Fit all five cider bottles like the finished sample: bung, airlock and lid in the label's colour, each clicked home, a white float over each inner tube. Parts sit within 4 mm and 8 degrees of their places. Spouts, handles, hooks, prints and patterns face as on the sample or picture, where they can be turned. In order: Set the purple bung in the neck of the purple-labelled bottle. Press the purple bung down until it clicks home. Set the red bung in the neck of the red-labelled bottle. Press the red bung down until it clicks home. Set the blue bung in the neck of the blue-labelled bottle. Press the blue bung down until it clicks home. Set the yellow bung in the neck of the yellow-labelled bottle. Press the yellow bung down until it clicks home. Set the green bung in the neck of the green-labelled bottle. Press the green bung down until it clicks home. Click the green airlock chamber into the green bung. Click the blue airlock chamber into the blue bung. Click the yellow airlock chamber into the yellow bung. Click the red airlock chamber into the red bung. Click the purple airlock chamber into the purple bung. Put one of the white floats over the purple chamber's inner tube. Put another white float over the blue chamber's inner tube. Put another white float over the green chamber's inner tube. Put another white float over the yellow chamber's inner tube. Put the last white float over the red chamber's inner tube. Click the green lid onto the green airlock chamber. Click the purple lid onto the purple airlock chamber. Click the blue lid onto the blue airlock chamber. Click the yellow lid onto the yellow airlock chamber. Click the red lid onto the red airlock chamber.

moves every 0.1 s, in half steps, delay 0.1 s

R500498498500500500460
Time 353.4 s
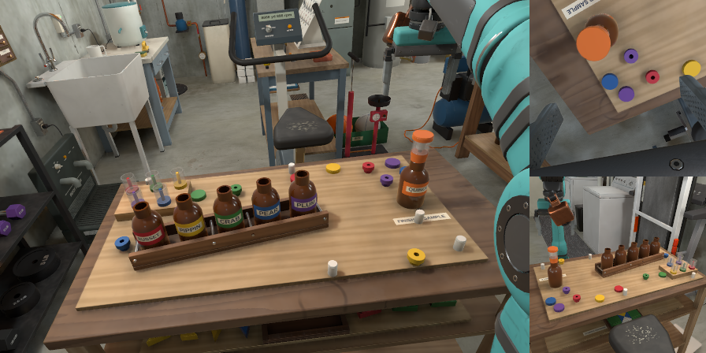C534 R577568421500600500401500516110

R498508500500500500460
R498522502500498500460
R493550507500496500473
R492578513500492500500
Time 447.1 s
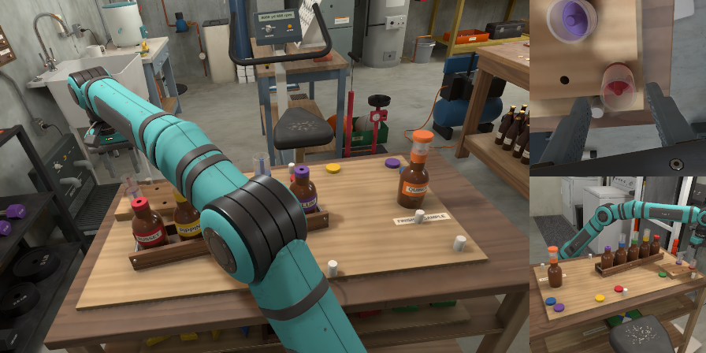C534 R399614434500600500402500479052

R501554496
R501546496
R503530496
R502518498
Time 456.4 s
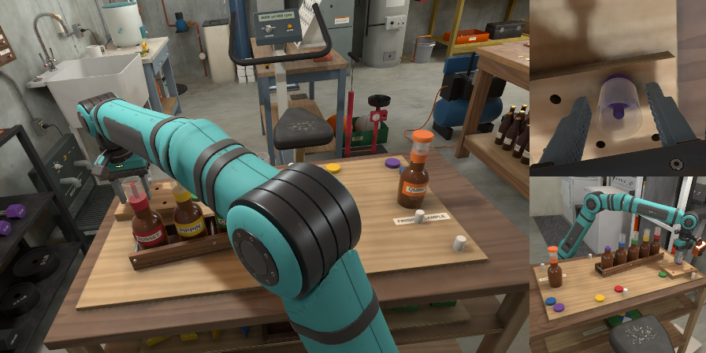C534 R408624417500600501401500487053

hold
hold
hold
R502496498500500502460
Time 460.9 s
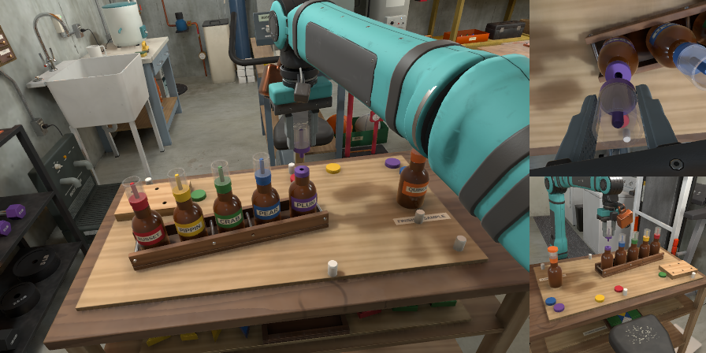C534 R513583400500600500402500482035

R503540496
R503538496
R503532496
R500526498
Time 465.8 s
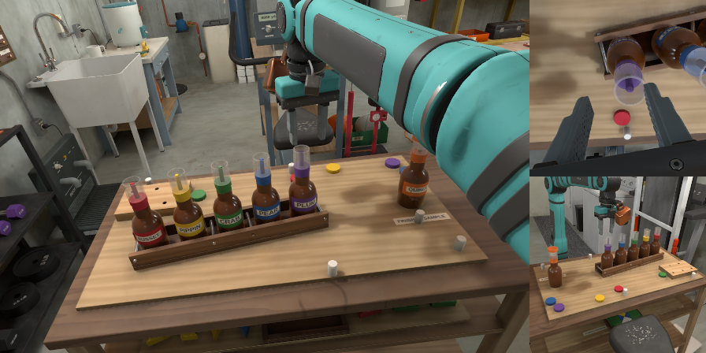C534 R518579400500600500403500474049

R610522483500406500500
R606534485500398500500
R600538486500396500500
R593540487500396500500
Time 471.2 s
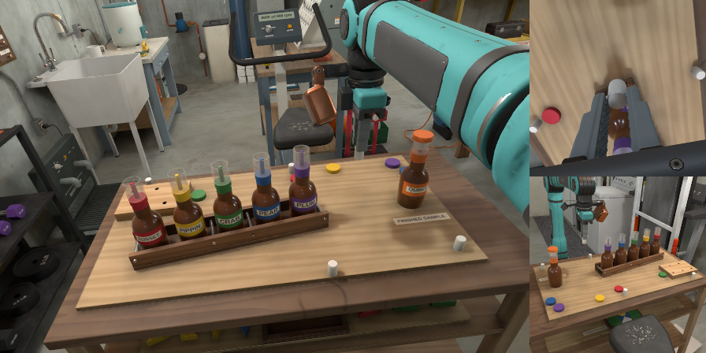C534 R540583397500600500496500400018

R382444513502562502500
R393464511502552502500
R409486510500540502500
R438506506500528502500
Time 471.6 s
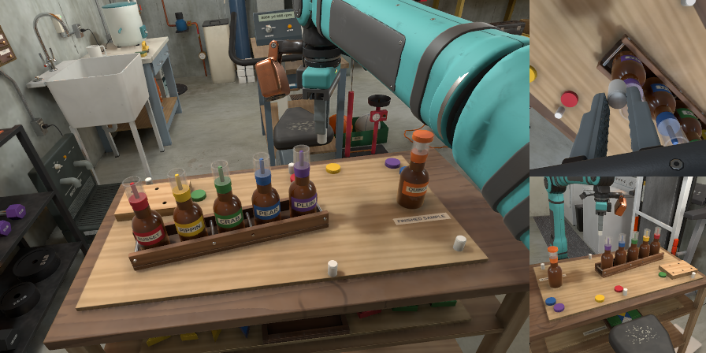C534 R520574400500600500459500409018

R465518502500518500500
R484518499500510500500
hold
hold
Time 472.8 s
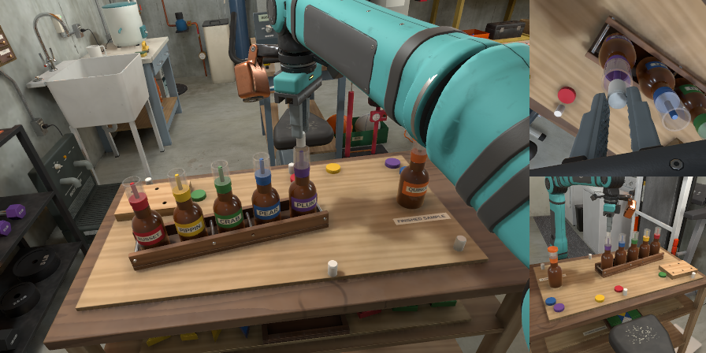C534 R513576400500600500449500414018

R502498498
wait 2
R500510498
R498522498
R498536498
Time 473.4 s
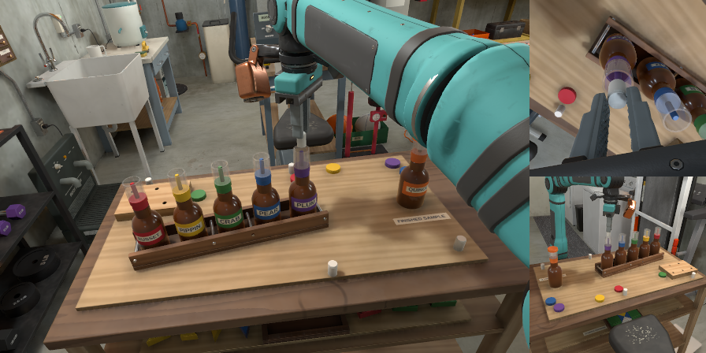C534 R513577400500600500449500414018

R500542498
R502536498
R502526498502500500510
R500514498502500500509
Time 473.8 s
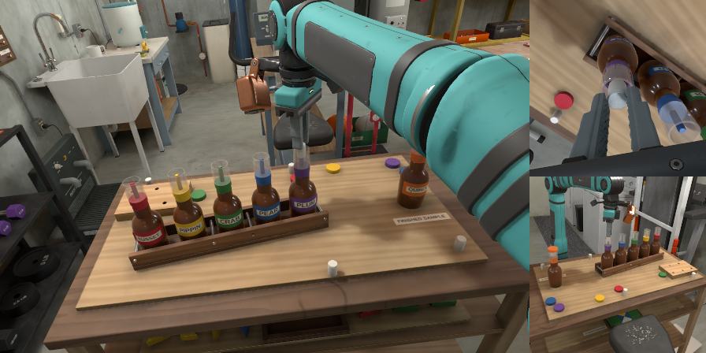C534 R513583400500600500449500414018

hold
hold
R502498498
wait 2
R502486498
R505474497
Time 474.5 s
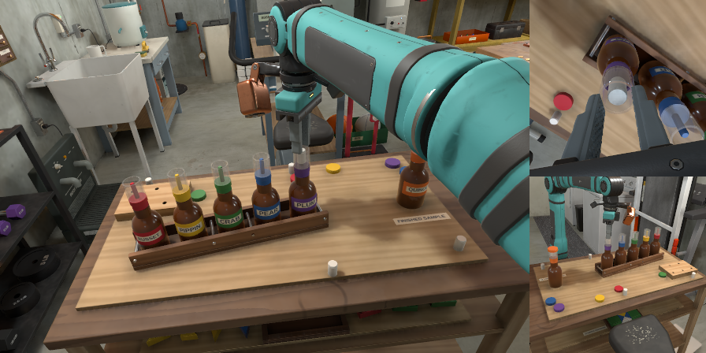C534 R513585400500600500449500414027

R518466491
R535468483500502502500
R568484470
R595504461500504500508
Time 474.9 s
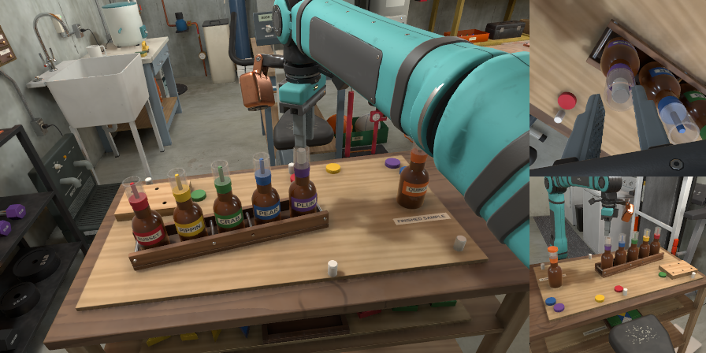C534 R516580399500600500449500414027

R617526452500506500500
R628538448500506500500
R630548446500508500500
R630552446
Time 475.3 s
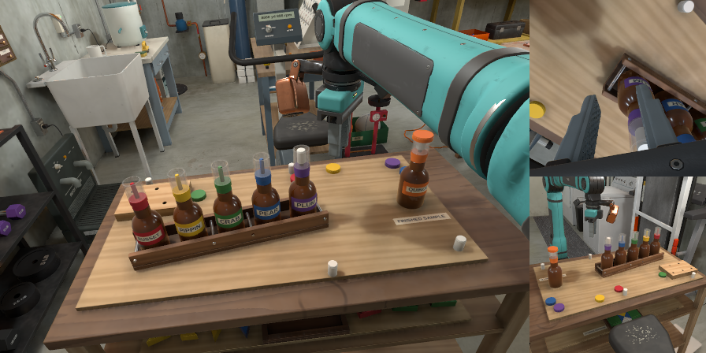C534 R534584392499600500446500416035

R628554448500508498500
R628556448500508498500
R628558448500508498500
R628560448500508498500
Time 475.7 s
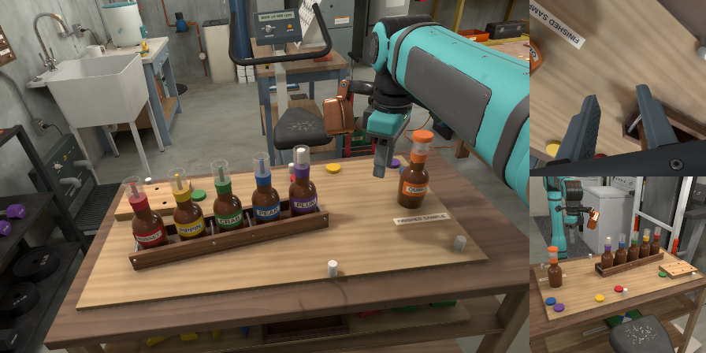C534 R554593385499600500443500418035

R626564449500508498500
R623568451
R619574452500506498500
R611578455498506498500
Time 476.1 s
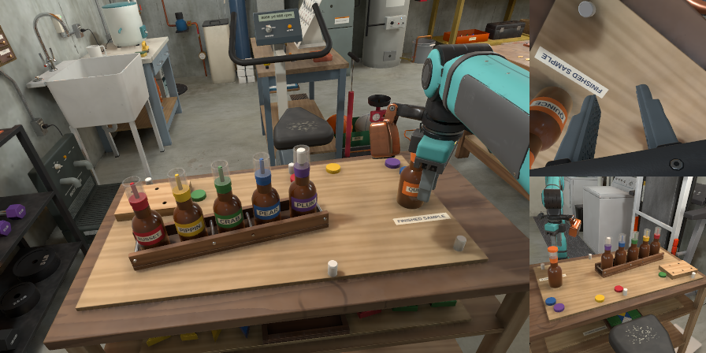C534 R574604377499600500440500420035

R593580460498506498500
R574576469
R548564479500504498500
R528550488
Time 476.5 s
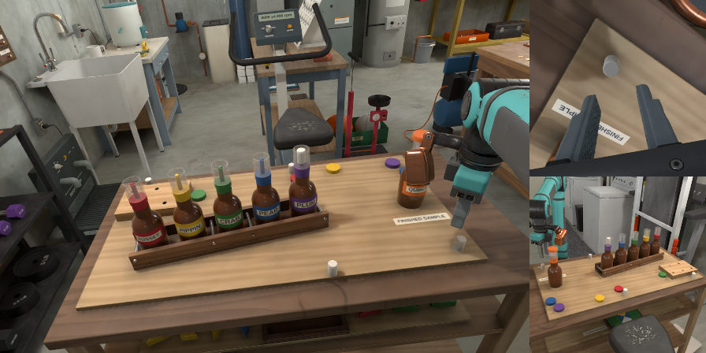C534 R588616371499600500437499422035

R511530494
hold
hold
hold
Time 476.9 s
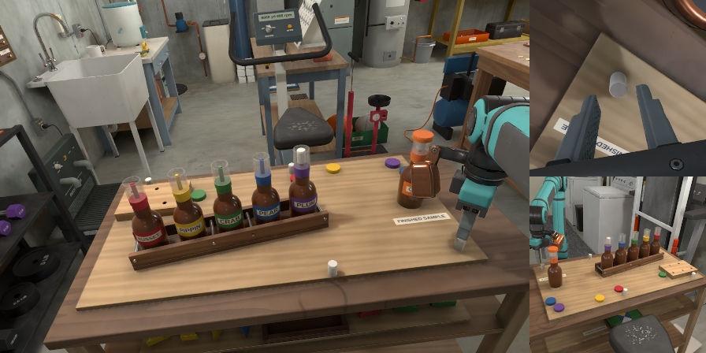C534 R591622370500600500437500423035

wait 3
R498498500
hold
hold
R498508498
R498518498
R498528498
R498532498
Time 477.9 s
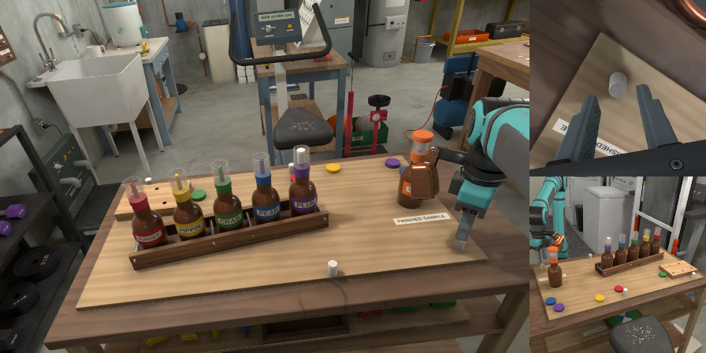C534 R591623370500600500437500423035

R500526498
R500518498
hold
hold
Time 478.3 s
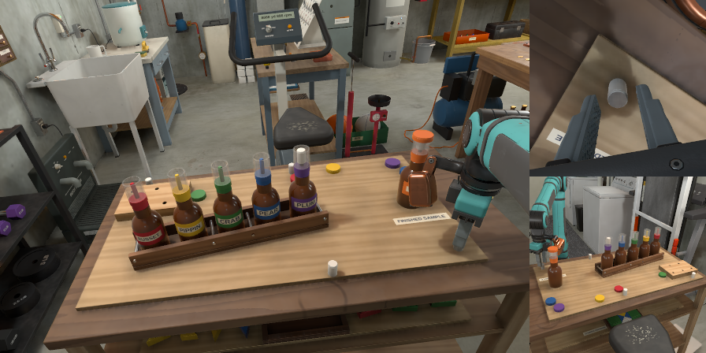C534 R591627370500600500437500423035

hold
R498498498500500500480
hold
hold
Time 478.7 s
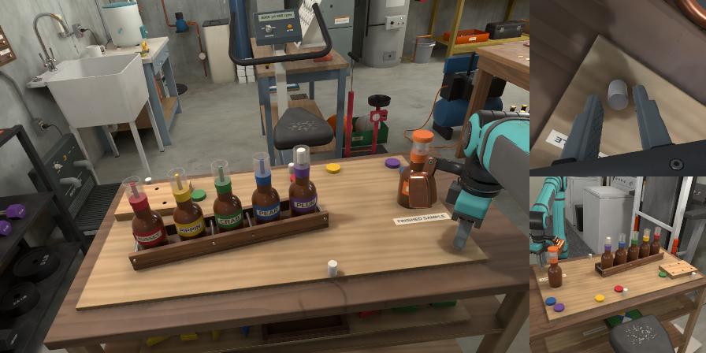C534 R591628370500600500437500423019

hold
R500492500
R500482500
R498464500
R492446499500502500500
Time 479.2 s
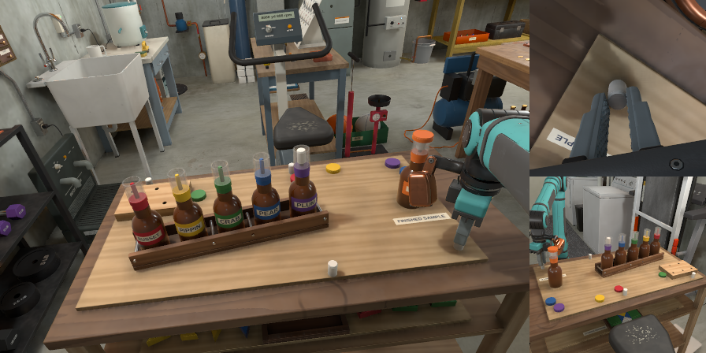C534 R590627370500600500437500423018

R477426504500504500500
R454408509500508500500
R428396517500510500500
R407398522500512500500
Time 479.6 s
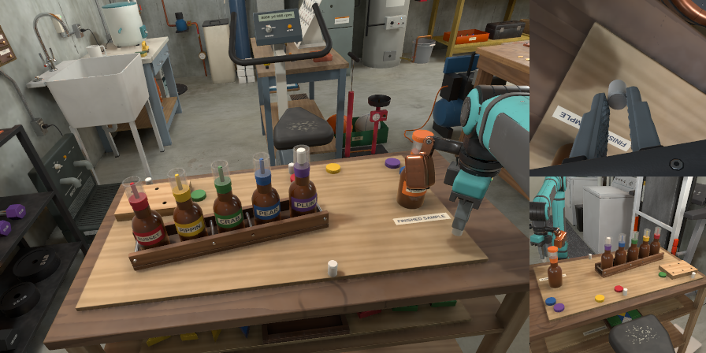C534 R586615371500600500435500424018

R390406527500514500500
R382416530500516500500
R374424530500516502500
R371430532500518502500
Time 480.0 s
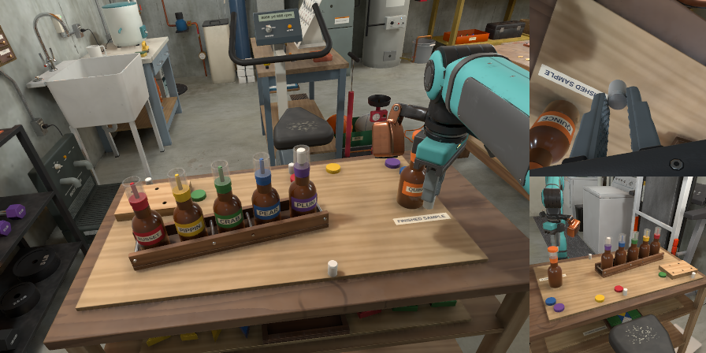C534 R570601376501600500429500430018

R367434531502518502500
R367436533502518502500
R365440533500518502500
R365440533500518502500
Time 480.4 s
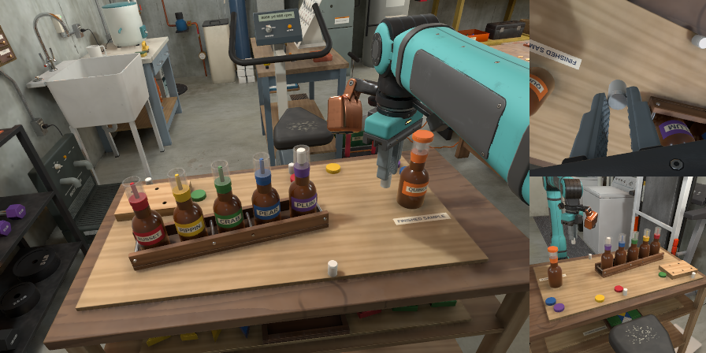C534 R549590381500600500423500437018

R365442533500518502500
R365442533500518500500
R365442533500518500500
R365444533500516502500
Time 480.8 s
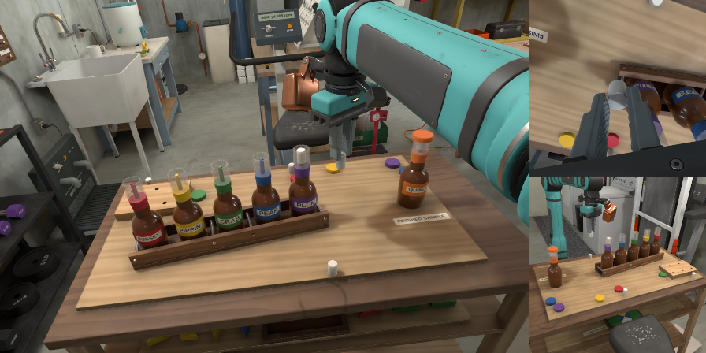C534 R528581386500600500417500445018

R365450533500516502500
R363456533500514502500
R369472532500512502500
R384490528502510502500
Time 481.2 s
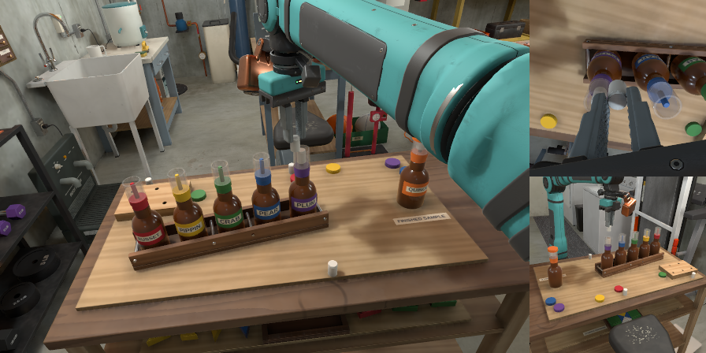C534 R507573392500600500412500452018

R411510522502508502500
R445524513
R473524506500504500500
hold
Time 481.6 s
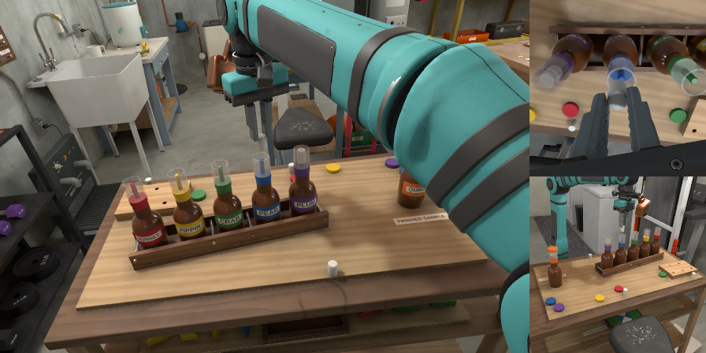C534 R493575396500600500410500456018

hold
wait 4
R503498496
R505498497
hold
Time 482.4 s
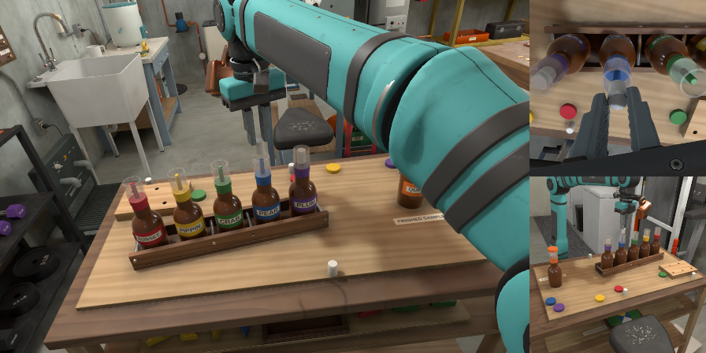C534 R492576396500600500410500456018

hold
hold
hold
R500510498
R500522498
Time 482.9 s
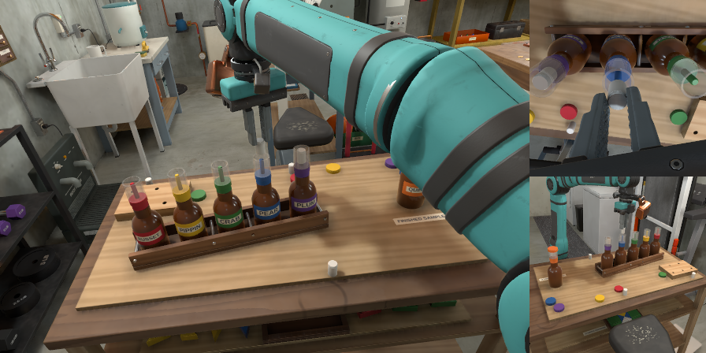C534 R492576396500600500410500456018

R500536498
R503540496
R503534496
R503524496500500502509
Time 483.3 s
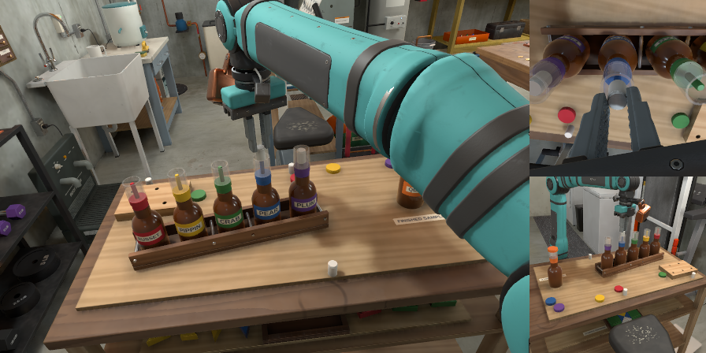C534 R492581396500600500410500456018

R502512498
hold
hold
hold
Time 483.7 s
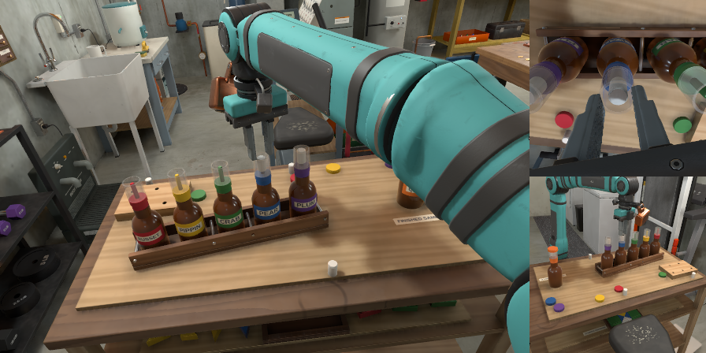C534 R492585396500600500410499456027

hold
hold
R501486496
R502474498
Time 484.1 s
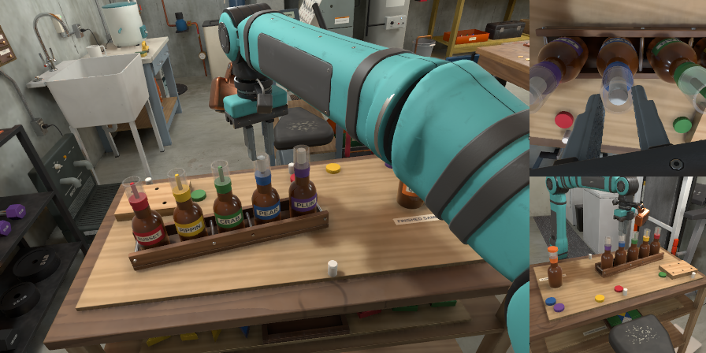C534 R492585396500600500410499456027

R505460507
R509458520502502500500
R517472547
R525496573500504500508
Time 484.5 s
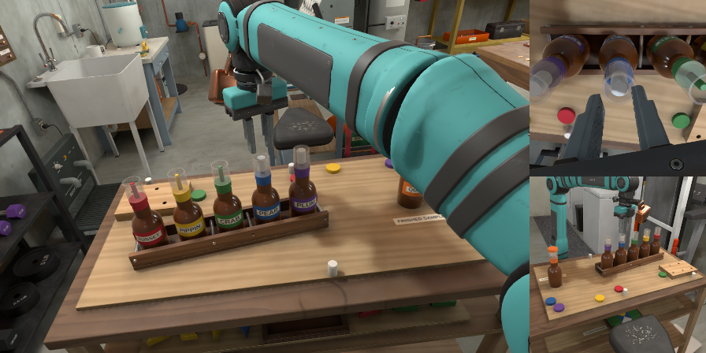C534 R493579398499600500410500457027

R533524596500504498500
R539546610500506498500
R541562612500506500500
R541570612500506500500
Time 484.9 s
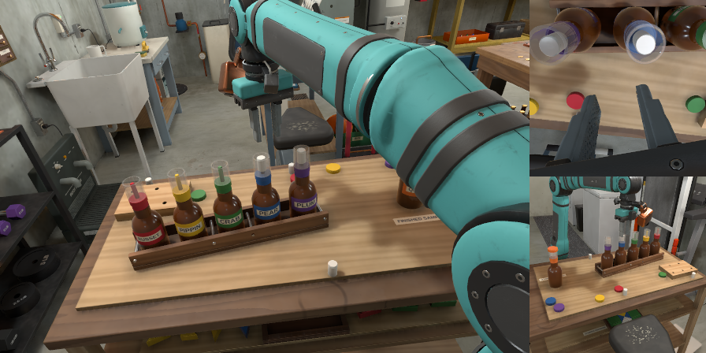C534 R497582410500600500409500459035

R539574610500506500500
R537578607502506500500
R538582605502508500500
R536586603
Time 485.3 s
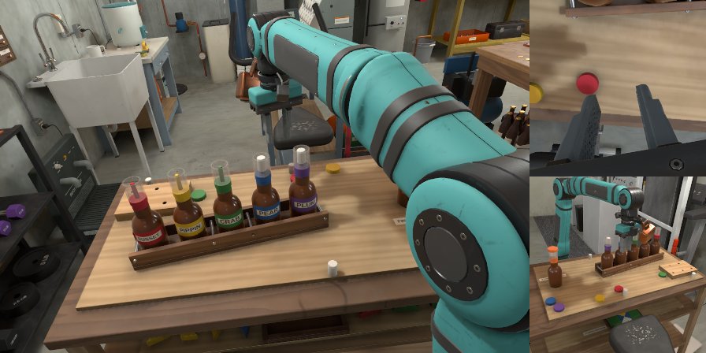C534 R503594428500600499408500462035

R535590597502506500500
R530592590502506498500
R527588571
R520580554500504500500
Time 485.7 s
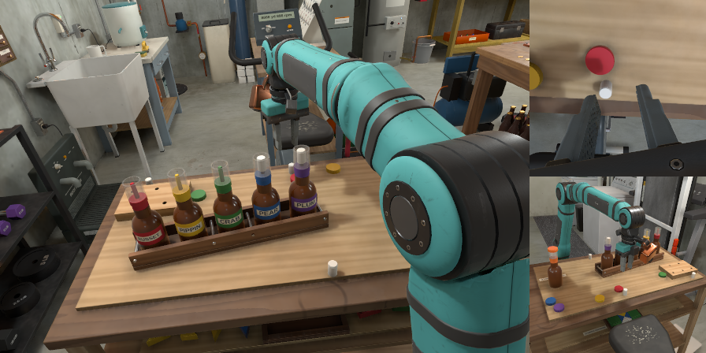C534 R508608445499600500406500465035

R513564532
R507548517500502500500
R505526505
R504512501
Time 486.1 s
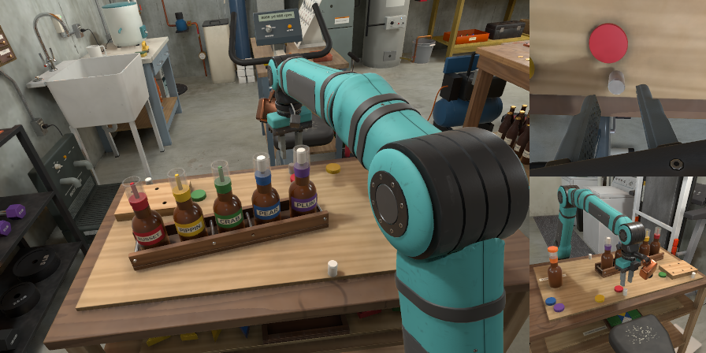C534 R510620452500600500406500467035

R502502498
hold
hold
R500508498
R500518498
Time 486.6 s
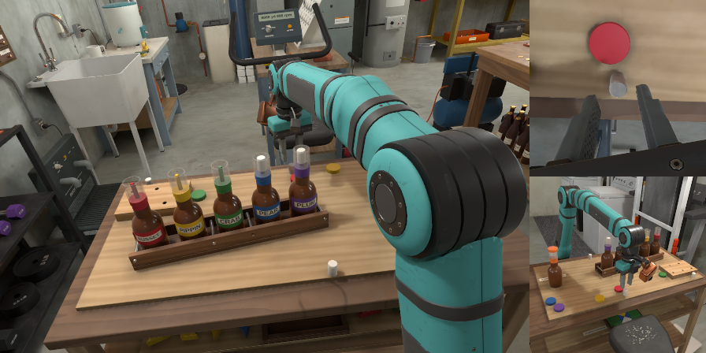C534 R510622452500600500406500467035

R502528498
R502530498
R502522498
R500516498
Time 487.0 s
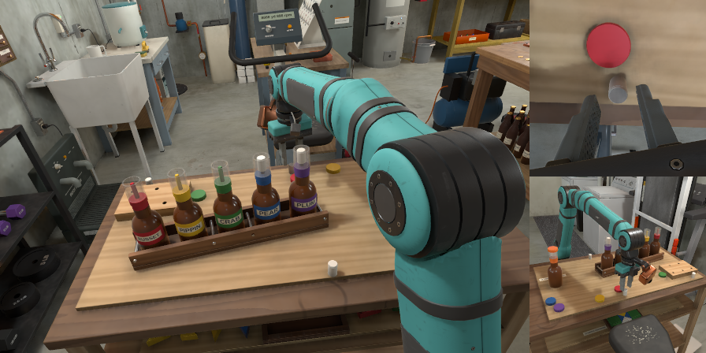C534 R510626452500600500406500467035

hold
hold
hold
R502496498500500500480
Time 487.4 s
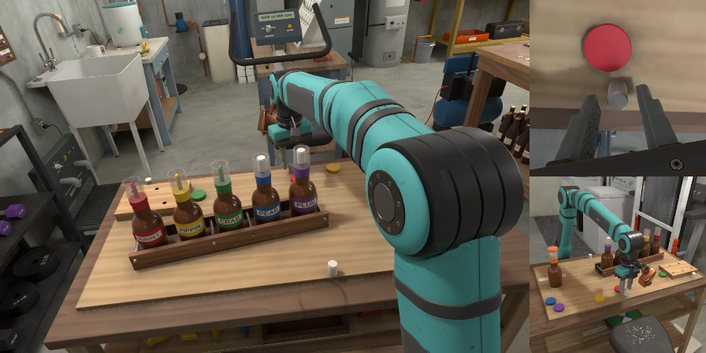C534 R510628452500600500406500467035

hold
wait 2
R503496496
R503486496
R501472496
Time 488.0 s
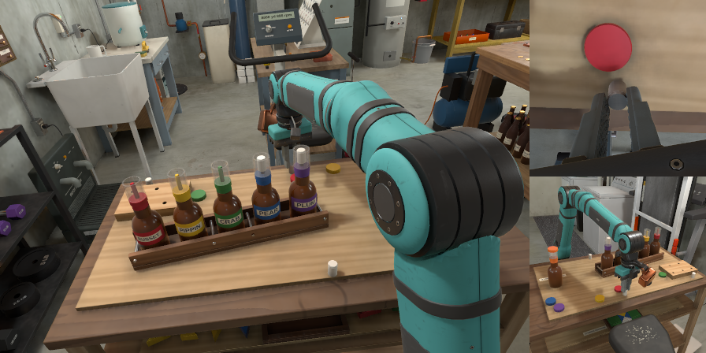C534 R510628452500600500406500467018

R496456489
R489442480
R476426460502502500500
R463410439
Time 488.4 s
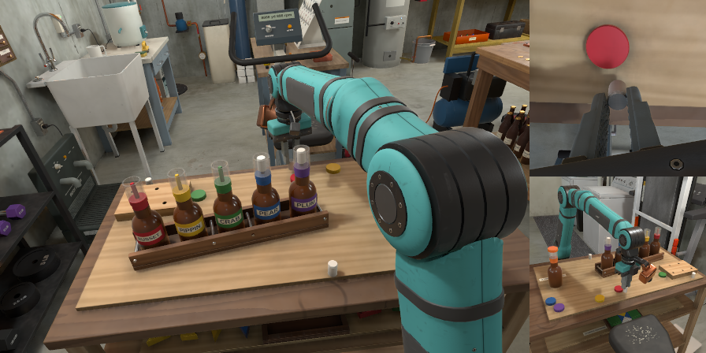C534 R510623451500600500406500467018

R452402421502504500500
R446402410
R444406408498504502500
R441408403498504502500
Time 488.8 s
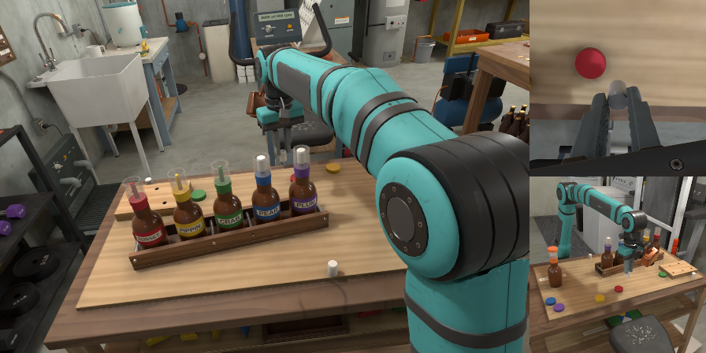C534 R503609441500600501405501469018

R441410403
R439412401500504500500
R439412399500504500500
R439414399
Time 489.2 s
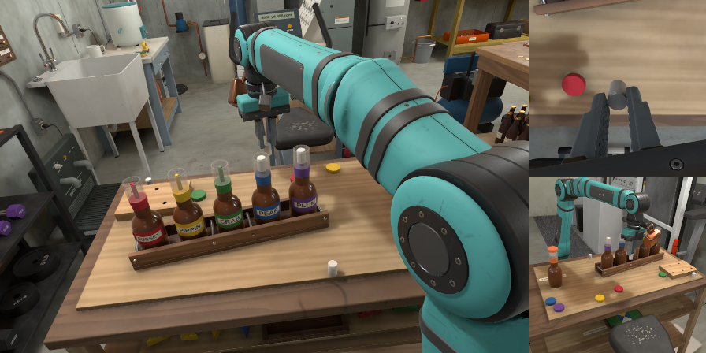C534 R493595426500600500404500470018

R437416399500504502500
R436418396
R436424396500504502500
R438432397
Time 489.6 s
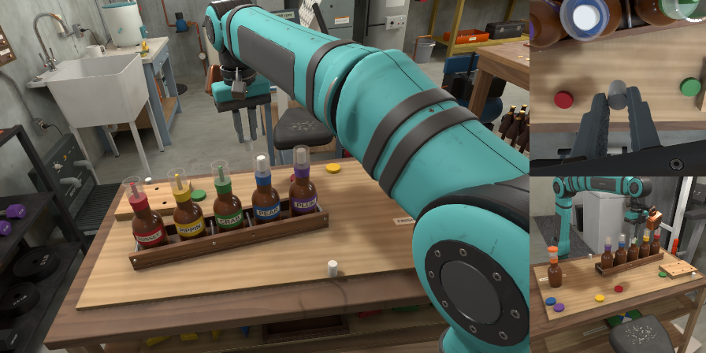C534 R483582410500600501404500473018

R442454406498504500500
R450476419
R467502442
R481516465
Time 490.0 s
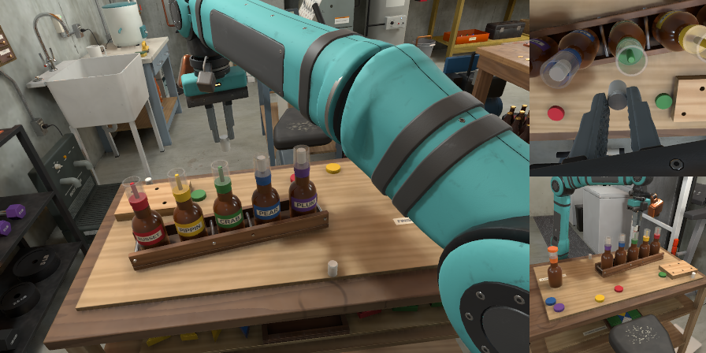C534 R474574395500600501403500474018

R493516483
hold
hold
hold
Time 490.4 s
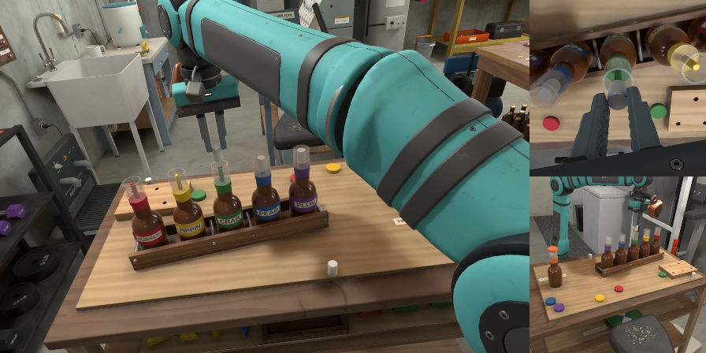C534 R471576391500600500403500475018

R503498496
hold
R502504498
R502516498
R502528498
R502538498
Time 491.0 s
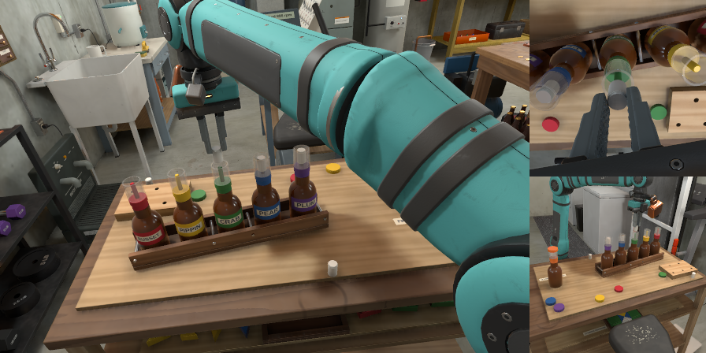C534 R471577391500600500403500475018

R500538498
R500532498
R500520498502500500510
R503508496502500500509
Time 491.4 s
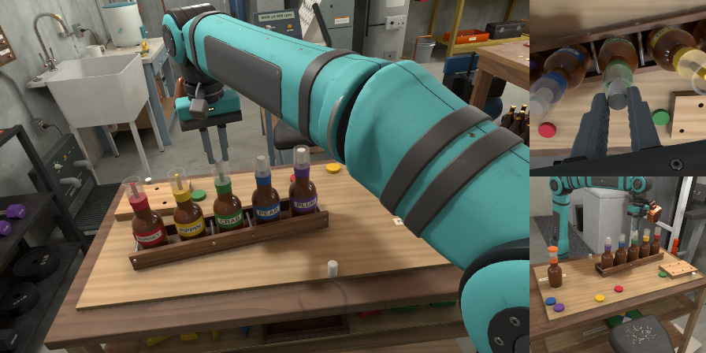C534 R471583391500600500403500475018

hold
hold
hold
hold
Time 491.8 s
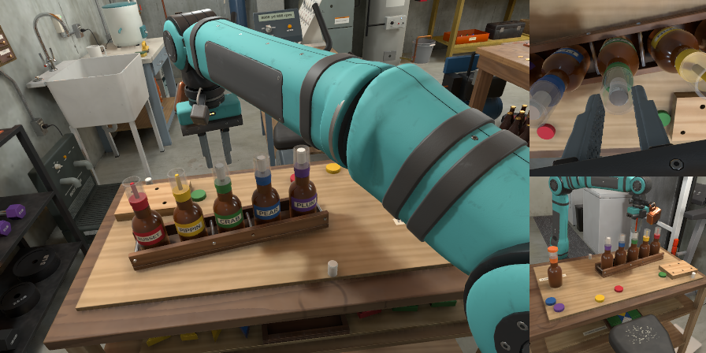C534 R471585391500600501403500475027

R500486498
R503474496
R509458491500502500500
R525452484500504500500
R552460468500512500500
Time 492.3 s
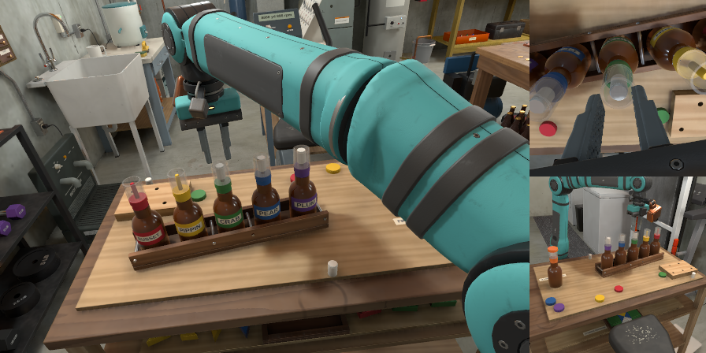C534 R471581391500600501403500475027

R581476450500520500508
R604498436500530500500
R617514428500536500500
R622524424500542500500
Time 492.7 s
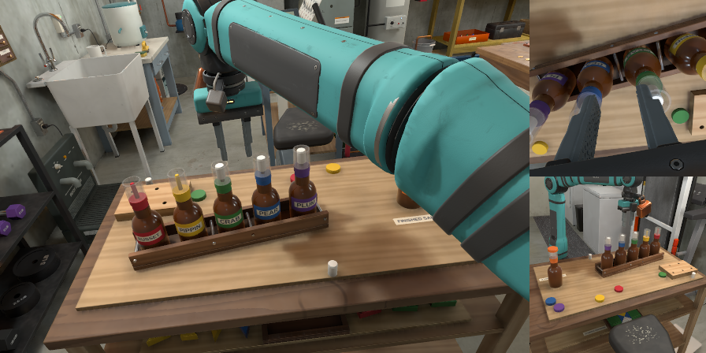C534 R484578383500600500401500486035

R622528422500546500500
R622530422500546500500
R622532424500546500500
R619540426500544498500
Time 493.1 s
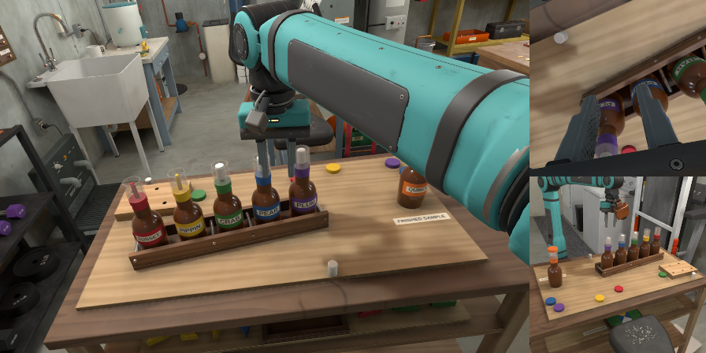C534 R503583372499600500401499511035

R612552431500540498500
R592578442500534498500
R570602455500526500500
R543622472
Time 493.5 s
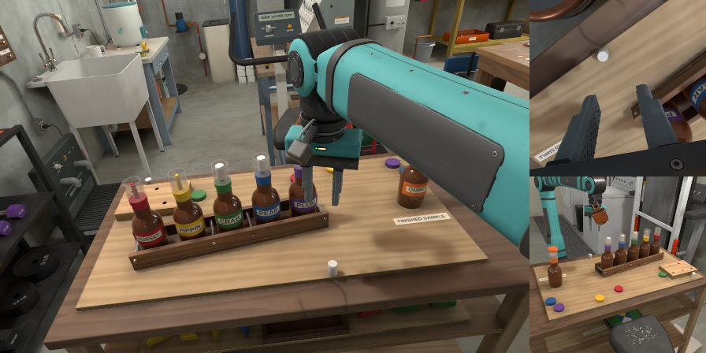C534 R520592361500600500405499532035

R521630485
R507622493500502498500
R503606496
R501580496
